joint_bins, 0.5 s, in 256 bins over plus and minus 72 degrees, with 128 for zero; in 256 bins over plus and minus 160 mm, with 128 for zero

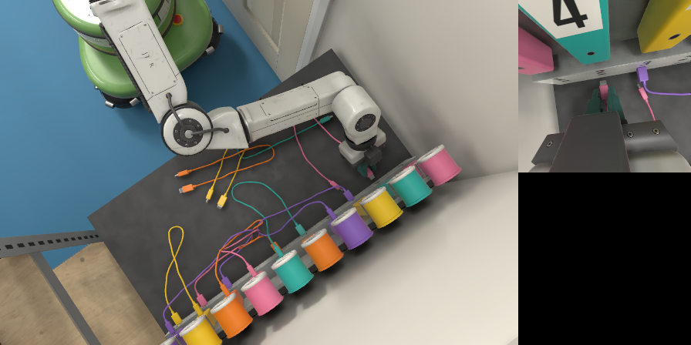R joints 17 63 -97 90 33 -78 81, 933 234 53, 50 0 -86, 0 -100 0, 15. Torso joints 439. Base. Camera 877 -49 1124, -8 6 -100, 58 81 0

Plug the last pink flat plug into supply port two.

126 130 127 120 127 135 128 0 129 128 128 128
